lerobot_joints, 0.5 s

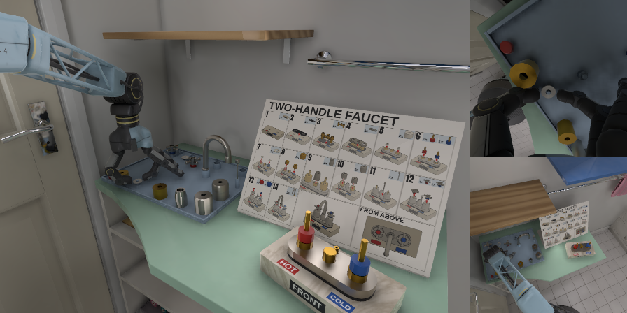R joints -27 24 -1 88 1 68 53, 674 308 839, 0 1 -100, 89 -45 0, 28, tips 0 -27 158, 30 124 157, 0 24 160, -30 124 158. Torso joints 172. Camera 249 -393 1250, 72 56 -40, 61 -79 -1
{"j1.pos": -27.0, "j2.pos": 24.1, "j3.pos": -0.7, "j4.pos": 88.0, "j5.pos": 0.7, "j6.pos": 67.7, "j7.pos": 52.6, "grip.pos": 19, "thumb_x.pos": 0.0, "thumb_y.pos": -27.2, "thumb_z.pos": 157.7, "index_x.pos": 30.3, "index_y.pos": 124.5, "index_z.pos": 156.9, "middle_x.pos": 0.0, "middle_y.pos": 24.5, "middle_z.pos": 159.5, "ring_x.pos": -30.3, "ring_y.pos": 123.8, "ring_z.pos": 157.9, "t1.pos": 171.6}

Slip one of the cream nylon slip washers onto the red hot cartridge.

{"j1.pos": -27.0, "j2.pos": 24.1, "j3.pos": -0.7, "j4.pos": 88.2, "j5.pos": 0.7, "j6.pos": 67.6, "j7.pos": 52.6, "grip.pos": 13, "thumb_x.pos": 0.0, "thumb_y.pos": -23.2, "thumb_z.pos": 157.7, "index_x.pos": 30.3, "index_y.pos": 124.6, "index_z.pos": 156.8, "middle_x.pos": 0.0, "middle_y.pos": 20.5, "middle_z.pos": 159.5, "ring_x.pos": -30.3, "ring_y.pos": 124.1, "ring_z.pos": 157.9, "t1.pos": 171.6}
